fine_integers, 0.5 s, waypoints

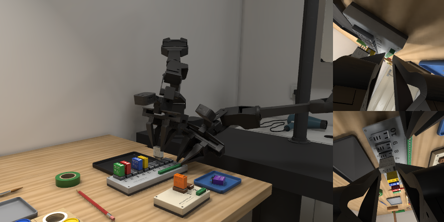R 471 -173 919, 30 1 -96, 1 100 1, 28. L 432 -117 883, 84 -17 -52, 2 96 -30, 15. Camera 1031 377 1148, -73 -67 -16, -68 73 1
47077,-17255,91855,100,28406,119,2788,43197,-11652,88316,-1588,21264,-3310,1500

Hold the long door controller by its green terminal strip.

46929,-17392,91655,79,28481,208,1814,43050,-11789,87916,-1609,21297,-3356,1500
